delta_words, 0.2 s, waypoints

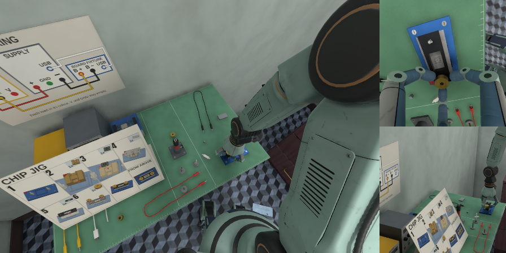R 180 673 238, 0 100 0, -30 0 -95, 31, tips 0 -24 132, 20 12 132, -20 12 132. Base. Camera 709, 0 87 49, 100 0 0

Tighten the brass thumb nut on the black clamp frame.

R ccw 16 close 1t500500501i500499500m501499500 B500500500
